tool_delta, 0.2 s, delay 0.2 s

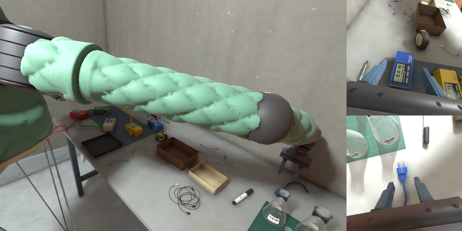R 551 563 632, -14 98 -12, -72 -2 70, 46. L -98 574 1192, 51 65 -56, -74 0 -68, 80. Base. Camera 674, 3 44 90, 100 -7 0

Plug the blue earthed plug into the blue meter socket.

R491489509500496514500 L494499506500500500500
